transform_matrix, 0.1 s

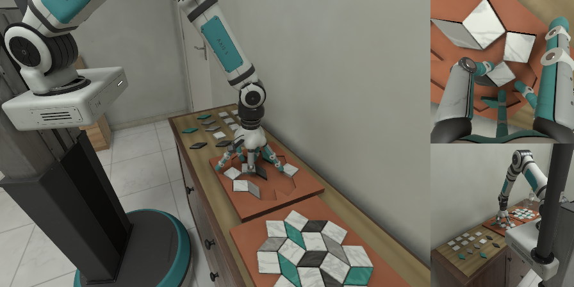R 597 -63 853, 0 0 -100, 11 99 0, 54, tips 0 -37 147, 105 -34 136, 20 27 147, -20 27 147, -101 -33 139. Base. Camera 486 -600 1315, 0 82 -57, 100 -4 -6
matrix: -0.994 0.108 -0.002 0.597 0.108 0.994 0.002 -0.063 0.002 0.002 -1.000 0.853; gripper: 0.054; thumb: 0.000 -0.037 0.147; index: 0.105 -0.034 0.136; middle: 0.020 0.027 0.147; ring: -0.020 0.027 0.147; little: -0.101 -0.033 0.139
base: 0.000 0.000 0.000

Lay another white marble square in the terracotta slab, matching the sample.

matrix: -0.987 0.160 -0.002 0.600 0.160 0.987 0.002 -0.049 0.003 0.001 -1.000 0.865; gripper: 0.058; thumb: 0.000 -0.039 0.147; index: 0.110 -0.036 0.132; middle: 0.022 0.030 0.147; ring: -0.021 0.029 0.146; little: -0.107 -0.035 0.134
